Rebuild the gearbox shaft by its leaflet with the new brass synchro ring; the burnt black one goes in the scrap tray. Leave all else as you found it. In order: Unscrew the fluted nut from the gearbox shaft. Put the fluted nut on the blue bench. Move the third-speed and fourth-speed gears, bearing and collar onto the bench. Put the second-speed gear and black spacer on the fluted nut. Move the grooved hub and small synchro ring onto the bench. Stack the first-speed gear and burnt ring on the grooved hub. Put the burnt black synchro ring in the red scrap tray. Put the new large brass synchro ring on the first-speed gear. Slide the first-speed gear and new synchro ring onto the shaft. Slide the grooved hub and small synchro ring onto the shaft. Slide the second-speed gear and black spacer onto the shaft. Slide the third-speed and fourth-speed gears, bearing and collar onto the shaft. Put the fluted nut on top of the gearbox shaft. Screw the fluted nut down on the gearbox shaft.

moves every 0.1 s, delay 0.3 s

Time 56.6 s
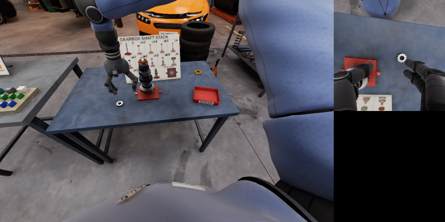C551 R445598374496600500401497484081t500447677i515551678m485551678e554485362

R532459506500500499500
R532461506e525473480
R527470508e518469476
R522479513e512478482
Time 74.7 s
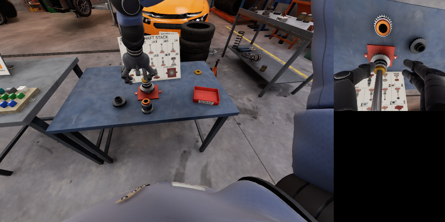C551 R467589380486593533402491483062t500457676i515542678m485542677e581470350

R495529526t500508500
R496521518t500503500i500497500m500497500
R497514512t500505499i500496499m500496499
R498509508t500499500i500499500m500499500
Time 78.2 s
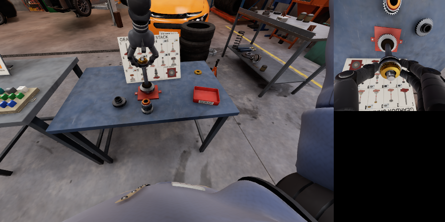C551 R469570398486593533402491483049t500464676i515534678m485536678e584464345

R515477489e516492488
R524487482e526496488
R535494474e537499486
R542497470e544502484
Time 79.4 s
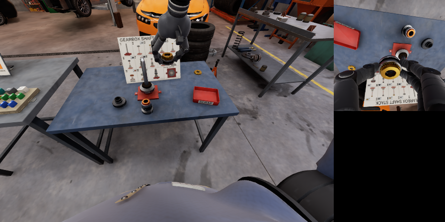C551 R506562373485593533402491483049t500464676i515534678m485536678e623462325

R509551491e506527519
R505552494e500528523
R502552497e497529525
R500552498e495530526
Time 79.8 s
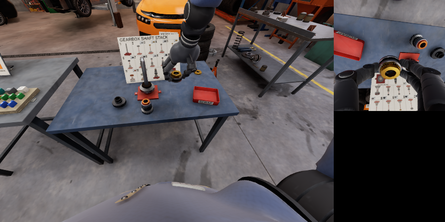C551 R514583368486593533402491483049t500464676i515534678m485536678e628472330

R500552498e494532526
R500549498e494533525
R499540498e496529520
R499528499e498523514
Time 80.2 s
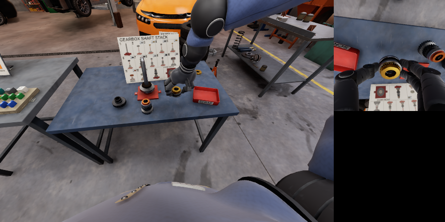C551 R514606367486594532402491484049t500464676i515534678m485536678e625484341

R499514499e500514507
R500504498
hold
hold
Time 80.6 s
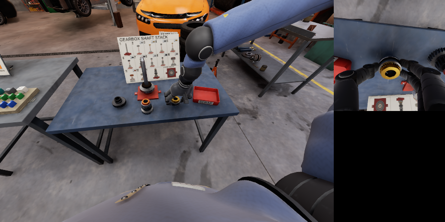C551 R514620367486594532402491484049t500464676i515534678m485536678e622492348

R499498500
hold
hold
R499497498
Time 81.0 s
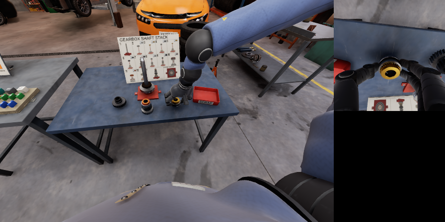C551 R515621367486594533402491483049t500464676i515534678m485536678e622493348

R499499498
R499503499
R499507499
R499508499
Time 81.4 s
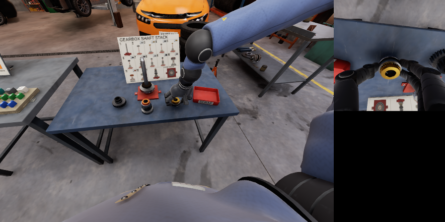C551 R514621367486593533402491483049t500464676i515534678m485536678e622493349

R499507498
R499505498
R499503499t500512497i500491498m500489497
R499501499t500499500i500499500m500499500
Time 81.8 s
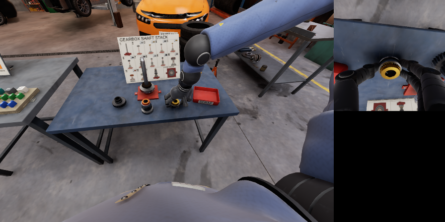C551 R514625367486594532402491483049t500464676i515534678m485536678e622496351

Rt500498500i500501500m500501500
Rt500497500i500502500m500502500
Rt500496501i500503500m500503500
Rt500493501i500506500m500504500
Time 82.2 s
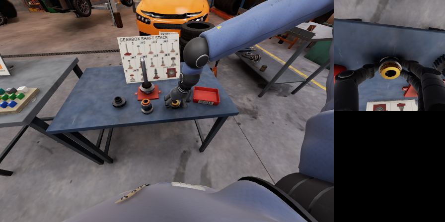C551 R514626367486593533402492483052t500463676i515536678m485538679e621497352

Rt500492501i500505500
Rt500491501
Rt500492501i500501500
Rt500493501
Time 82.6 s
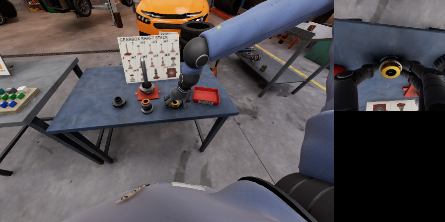C551 R514626367486593533402491483060t500460676i515542678m485542679e621497351

Rt500493501
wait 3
R500495499t500490501i500505500m500505500
R500487499t500489501e507493492
R500475499t500496500e509485486
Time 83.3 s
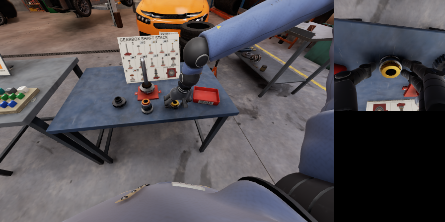C551 R514626367486593533402492483066t500455676i515543678m485543679e621496352

R499467498t500503500
R499471498t500505500
R499480499
R499490500
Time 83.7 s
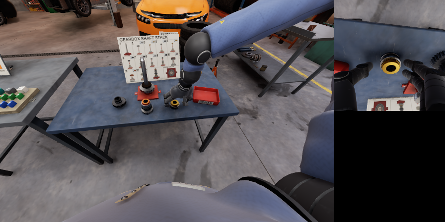C551 R514619367486593533402491483079t500446677i515547678m485547679e623490347

hold
hold
R499499499
hold
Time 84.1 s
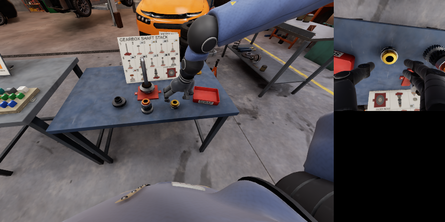C551 R514612367486593533402491483075t500450677i515547678m485547679e624488344

hold
R499500499
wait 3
Rt500499500i500502500m500502500
Rt500488502i500513502m500513502
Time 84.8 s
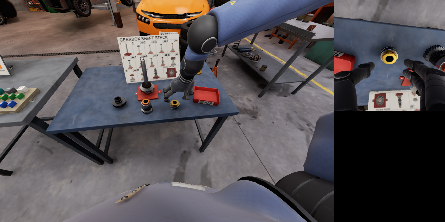C551 R514612367486593533402491483075t500450677i515547678m485547679e624488345

Rt500475503i500525503m500525503
Rt500465500i500536500m500536500
Rt500473498i500526498m500526498
Rt500484497i500518497m500518497
Rt500493498m500508498
Rt500496499
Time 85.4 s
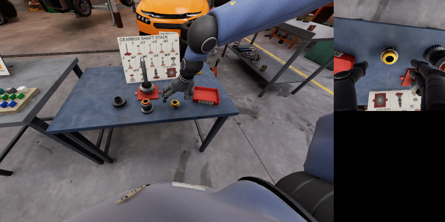C551 R514612367486593533402491483137t500419680i515579681m485579681e624488345

hold
R495497500t500508500i500491500m500492500
R489494502t500513500i500488500m500488500
R478490505i500490499m500490499e482491506
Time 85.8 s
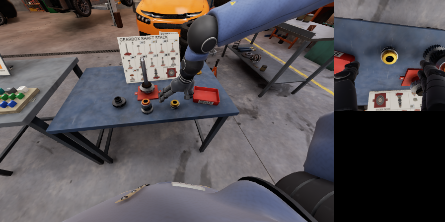C551 R514612367486593533402491483152t500408677i515591678m485590678e624488345

R465484508t500508499i500490499m500490499e470487509
R455479511t500507499i500489499m500490499e463485511
R451477512500501501500t500507500i500495500m500496500e460486510
R450477513t500506500i500495500m500495500e460487509
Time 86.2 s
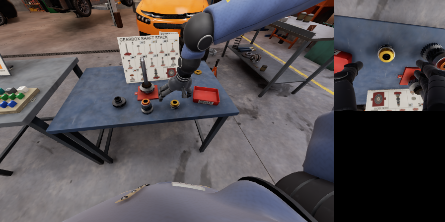C551 R508610369486594532402491484135t500420677i515578678m485578678e615484347

R449478514501500501500t500498501i500496501e460490509
R453484516t500506502i500489501m500489501e463494509
R458494518t500503500i500499500m500499500e468502512
R468509522500500501500i500499500m500498500e475513515
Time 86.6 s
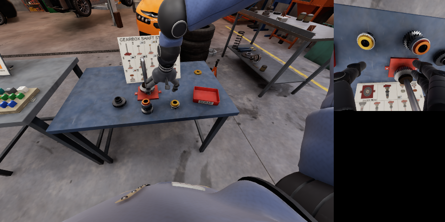C551 R488601375486594532402490485119t500428677i515569678m485570678e597477351

R477524527i500504499m500504499e481521518
R486535529501500501500t500500499e487529520
R492540529m500502500e492533521
R496538525t500502500i500498500m500498500e495531518
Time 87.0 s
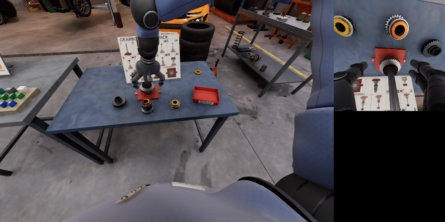C551 R473601384485594532402490484112t500431677i515565678m485565678e584480357

R497529518t500508501i500493501m500493501e497524513
R498519512t500504500i500497500m500498500e499518509
R499512509t500509500i500494500m500494500e501513506
R499507506t500498500i500499500m500499500e502509504
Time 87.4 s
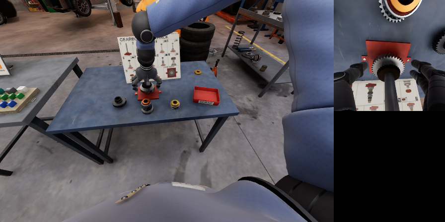C551 R469617395485593532402490484111t500432677i515566678m485566678e579491363

Rt500503500i500496500m500495500e502505502
Rt500496499i500503500m500502500
R500499499t500502499i500496500m500496500
Rt500510500i500488500m500489500
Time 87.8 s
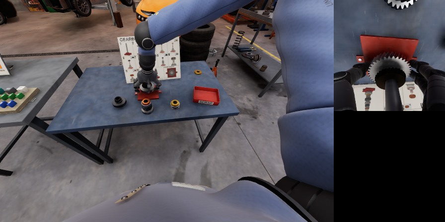C551 R469622399485593533402489484101t500438677i515561678m485561678e579494365

Rt500512500i500488500
Rt500510500i500489499m500496500
Rt500501500i500497500m500496500
Rt500511499i500490499m500488499
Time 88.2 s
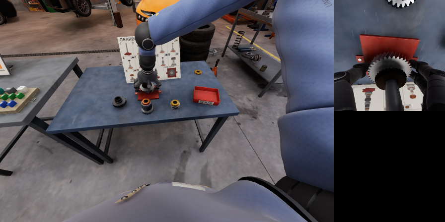C551 R469622399485593533402489484090t500443677i515554678m485556678e579494365

Rt500522498i500482498m500480498
Rt500524497i500480498m500478498
Rt500527496i500477497m500475497
hold
Rm500474497
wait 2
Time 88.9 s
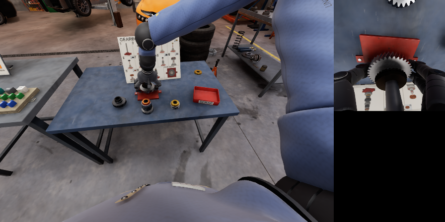C551 R469622399484593533402489484085t500446676i515552678m485555678e579494365

hold
hold
R499497499
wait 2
R499491499
R499483499
R499469499
R499457498e508477488
R499448498e509472484
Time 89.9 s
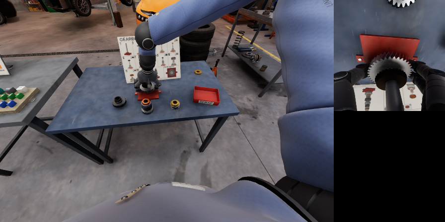C551 R469620399485593533402489484086t500446676i515552678m485555678e579493364

R499440498e509471482
R499439498e509473482
R500441498e507473482
R499444498e506474482
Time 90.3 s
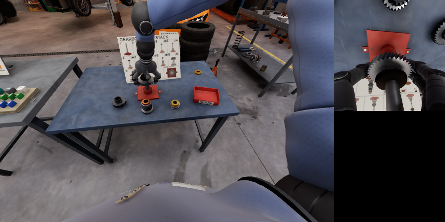C551 R469601399484593533402489484086t500446676i515552678m485555678e582483358

R499444498e505475482
R499443498e505476482
R500446498e504478482
R503454496e506482484
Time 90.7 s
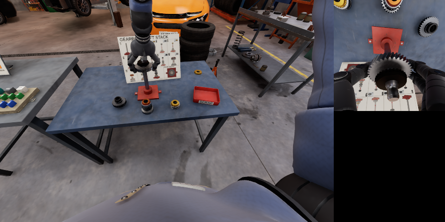C551 R469579398484593533402489484086t500445676i515552678m485555678e585471350

R508465492e511487486
R519479485e522493487
R530489478e533497487
R540494473e542500484
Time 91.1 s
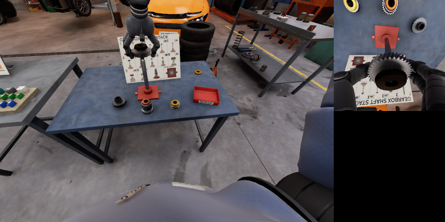C551 R471561397484593533402489484086t500445676i515552678m485555678e588463343

R545496469e547501482
R546500467e548505481
R544504468e547507481
R542513470e544512484
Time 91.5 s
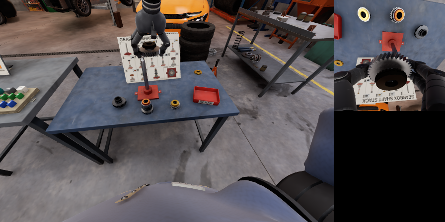C551 R486560387484593533402489484086t500445676i515552678m485555678e604462336

R539522472e541516489
R533532476e534521496
R527539480e526524502
R519546485e517526509
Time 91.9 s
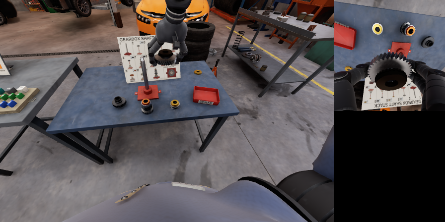C551 R504566375484593534402489484085t500445676i515552678m485555678e622467330

R512549489e509527515
R506550493e503528520
R503548496e500528521
R501539497e499525518
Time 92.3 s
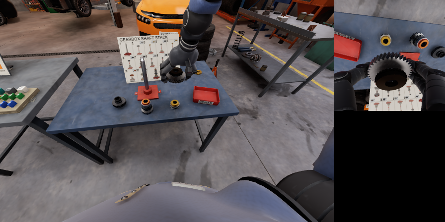C551 R513587369484593533402489484085t500445676i515552678m485555678e629477334

R500527498e500520513
R499513498e501512506
R499502498e503506501
Re504502498
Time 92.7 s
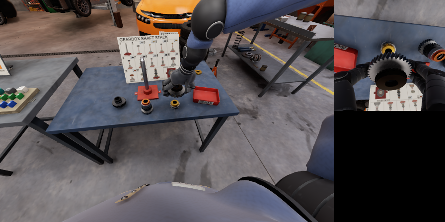C551 R514605368485593533402489484085t500445676i515552678m485555678e627487342

hold
hold
hold
hold
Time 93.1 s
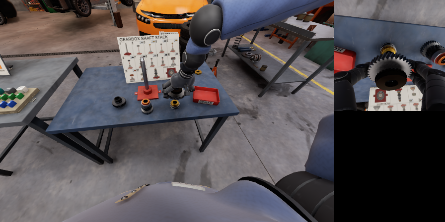C551 R514607368485593533402489484085t500445676i515552678m485555678e627487343

R499502498
R499509498
R499520498e499516510
R499527499501500500500e498520513
R500525499e499520511
R500517498e501516507
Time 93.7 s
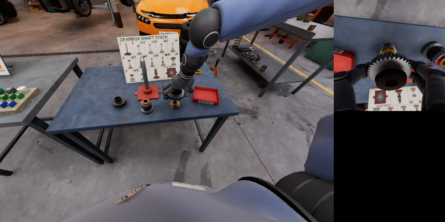C551 R514611368485593533402489484085t500445676i515552678m485555678e626491345

R500509498e503511504
R499508498t500520498i500483498m500481498e503508503
Rt500507500i500494500m500493500e504506501
R499499498t500499500i500501500m500501500
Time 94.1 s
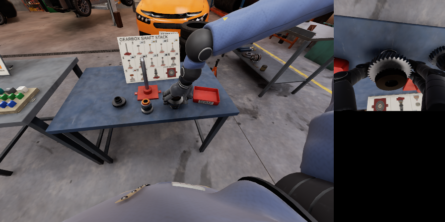C551 R514622368485593533402490484085t500445676i515552678m485555678e624497350

R499499498500500500500t500498500i500503500m500502500
Rt500497500i500504500m500503500
Rt500497500i500504500m500504500
Rt500491500i500509500m500509500
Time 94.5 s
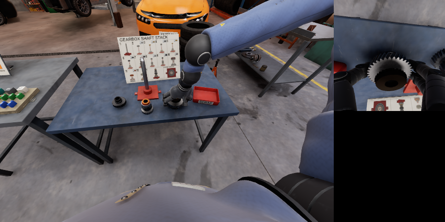C551 R514623369484593534402489484089t500443676i515553678m485556678e623498351

Rt500493500m500505500
Rt500496500
hold
hold
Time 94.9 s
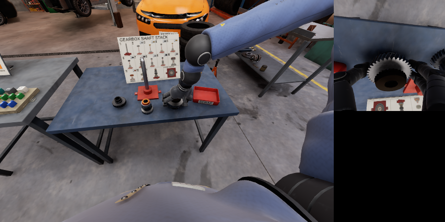C551 R514623368484593534402489484102t500437676i515560678m485563678e624498351

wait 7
R499500500
hold
hold
hold
R499491499t500498500i500503500m500502500
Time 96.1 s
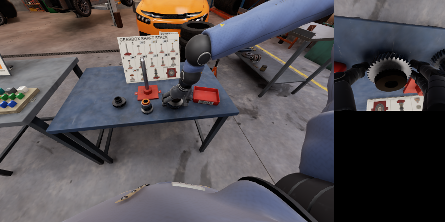C551 R514624369484593534402489484106t500435676i515563678m485563678e624499351

R499482499t500496500i500505500m500504500e506491492
R499470498i500504500e508482486
R499461498e510476481
R499456499e511475479
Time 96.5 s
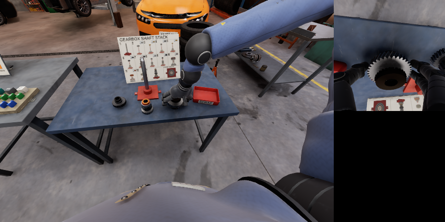C551 R514621369484593534402489484110t500433676i515565678m485565678e624496349

R499458500498500499500t500507500i500495500m500496500e510478480
R499468501493499497500t500515500i500488500m500488500e503484487
R498479501488499494500i500488500m500488500
R498489501484499493500t500507500i500488500m500488500
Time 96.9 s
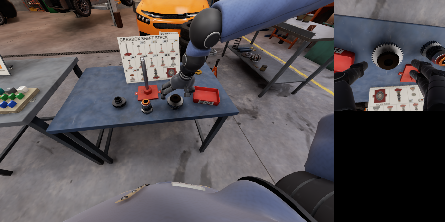C551 R514604368484593533402489484111t500433676i515566678m485566678e627485341

R498495501482499492500t500502500i500495500m500495500
R498501500483499493500t500502500i500495500m500495500
R498505500486499494500t500505500i500496500m500496500
R499505500492500496500t500503500i500492500m500492500
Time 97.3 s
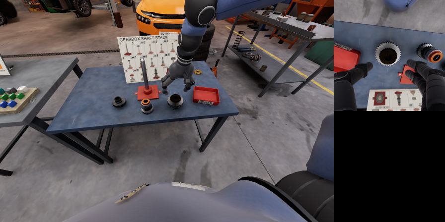C551 R514598369492599513401495484085t500445676i515552678m485553678e622481342

R499502499497500498500t500503500i500498500m500498500
R499500498t500507500i500496500m500496500
Rt500501500i500502500m500502500
hold
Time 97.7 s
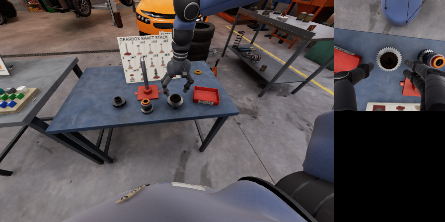C551 R514600368498600500401498484076t500449676i515547678m485547678e617482345

R499499500m500502500
hold
hold
R499506499e500503502
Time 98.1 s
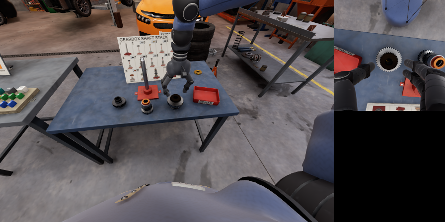C551 R514601368498600500401498484075t500450676i515548678m485548678e617482346

R499514500e499507505
R499521500e499513509
R500524501e499516510
R500521500
